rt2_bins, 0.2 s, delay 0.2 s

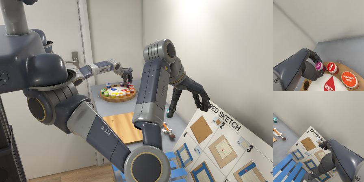R 474 -255 304, 0 0 -100, 100 -1 0, 96, tips 15 -12 123, 21 106 124, 4 106 125, -13 107 122, -28 104 102. L 643 603 50, 14 11 -98, -79 -58 -18, 23, tips 14 -27 124, 23 -65 125, 6 -65 125, -10 -43 56, -22 -42 51. Base. Camera 47 -776 673, 39 82 -41, 90 -44 -2

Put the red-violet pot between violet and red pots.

0 128 128 128 128 128 128 0 128 128 128 128 128 128 128 128 128 128 128 128 128 128 128 128 128 128 128 128 127 231 128 129 128 128 128 128 128 128 128 128 128 128 128 128 128 128 128 128
